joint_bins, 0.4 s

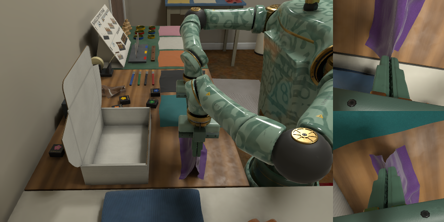R joints 100 12 -99 102 117 -97 32, 428 5 104, 0 0 -100, -100 4 0, 2. L joints 93 53 -92 120 115 -104 8, 431 218 105, 0 0 -100, -100 5 0, 2. Torso joints 267. Base. Camera 527 785 648, -1 -82 -57, -100 1 0

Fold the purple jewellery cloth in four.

140 129 132 130 143 123 130 0 141 128 130 129 145 119 132 0 128 128 128 128
